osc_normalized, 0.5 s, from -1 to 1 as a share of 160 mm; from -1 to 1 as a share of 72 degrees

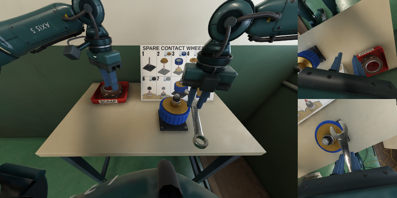R 367 -100 167, 0 1 -100, -9 -100 -1, 20. L 405 195 187, -1 1 -100, 50 87 0, 32. Base. Head 8 40. Camera 113 12 384, 76 11 -64, 14 -99 0

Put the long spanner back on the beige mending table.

[0.444, -0.532, -0.211, -0.001, -0.002, 0.125, 1.00, 0.000, 0.000, 0.000, 0.000, 0.000, 0.000, 0.41, 0.000, 0.000, 0.000, 0.000, 0.000]
